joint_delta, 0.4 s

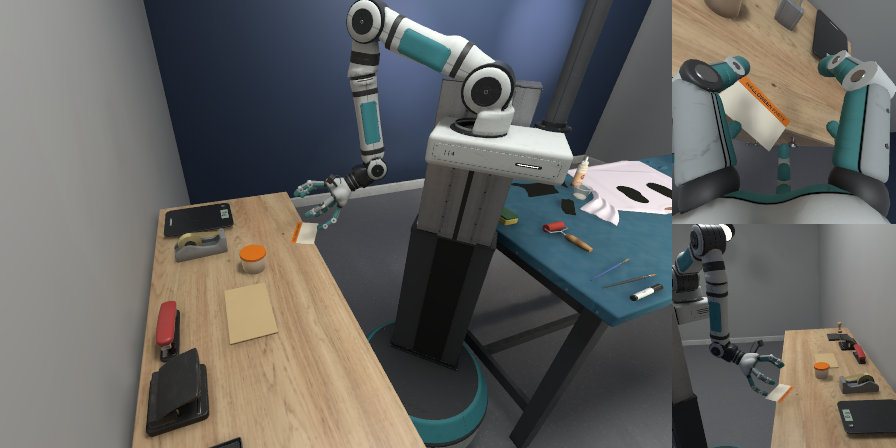R joints 91 62 131 -34 -69 99, 179 -451 1034, 50 -69 -53, -86 -43 -26, 124, tips 0 -69 146, 66 -21 146, 41 57 146, -41 57 147, -66 -22 146. Torso joints 971. Camera 1040 19 1595, -78 -34 -53, -41 91 3

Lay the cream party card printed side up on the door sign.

R606586451332489439501t500500500i500500500m500500500r500500500l500500500
